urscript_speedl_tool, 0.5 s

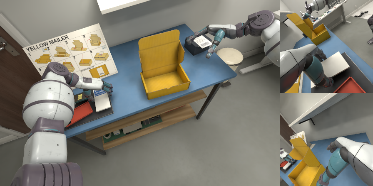R 249 490 581, -74 56 -38, -45 0 89, 119, tips 21 -14 152, 30 129 154, 5 130 154. L -294 609 392, -1 100 0, -94 -1 -33, 72, tips 22 -11 153, 30 -103 154, 6 -104 155. Base. Camera 1426, -10 83 55, 99 12 0

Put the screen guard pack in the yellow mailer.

speedl(in_tool([0.000, 0.000, 0.000, 0.00, 0.00, 0.00]), a=5) # right
rq_move(0) # right
set_thumb([0.000, 0.000, 0.000]) # right
set_index([0.000, 0.000, 0.000]) # right
set_middle([0.000, 0.000, 0.000]) # right
speedl(in_tool([0.034, -0.066, -0.136, 0.01, 0.00, -0.29]), a=5) # left
rq_move(132) # left
set_thumb([0.002, -0.005, 0.000]) # left
set_index([0.000, 0.007, 0.001]) # left
set_middle([0.000, 0.007, 0.000]) # left
set_base([0.000, 0.000, 0.000])
